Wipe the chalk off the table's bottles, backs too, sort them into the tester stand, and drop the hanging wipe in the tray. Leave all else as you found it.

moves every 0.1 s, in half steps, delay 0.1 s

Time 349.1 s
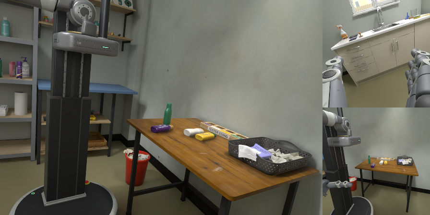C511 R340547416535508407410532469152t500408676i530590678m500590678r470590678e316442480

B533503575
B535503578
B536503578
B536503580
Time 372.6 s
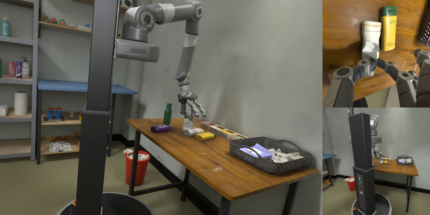C511 R557576581526589463551454427000t500487675i530595676m500509678r470595676e536419582

R507532482500502502500
R509524481
R509514487
R505506492
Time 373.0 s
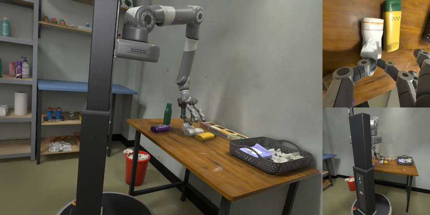C511 R558583579525589462549455426000t500487675i530595676m500509678r470595676e538425583

hold
hold
hold
R505506488
R508512478
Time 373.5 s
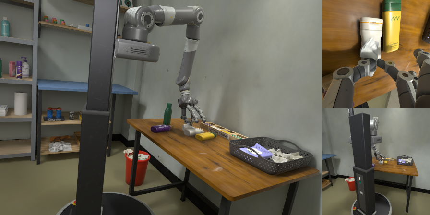C511 R558584578525589462549455426000t500487675i530595676m500509678r470595676e538426583

R507514480
R505510492
hold
R500502500
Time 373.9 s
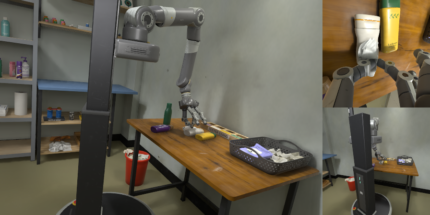C511 R559586575525589462549455426000t500487675i530595676m500509678r470595676e539428582

hold
hold
hold
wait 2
R515502517
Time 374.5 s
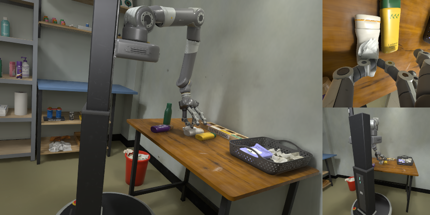C511 R559586575525589462549455426000t500487675i530595676m500509678r470595676e539428582

R532504534
R545504539
R552504536
R538502525
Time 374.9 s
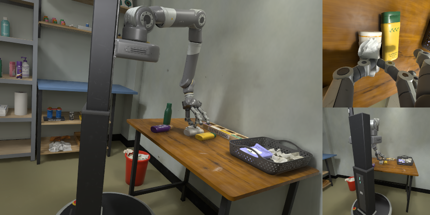C511 R565587580525589462549455426000t500487675i530595676m500509678r470595676e541430581

R517500509
R489502491
R464502475
R448500466
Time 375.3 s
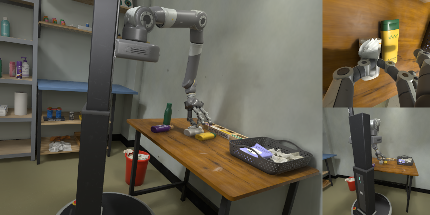C511 R569587583524589462549455426000t500487675i530595676m500509678r470595676e543431579

R447500464
R462502473
R483502487
R510502507
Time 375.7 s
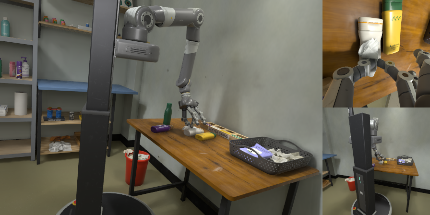C511 R559586577525589462549455426000t500487675i530595676m500509678r470595676e539428583

R534502523
R552502532
R554504532
R538502525
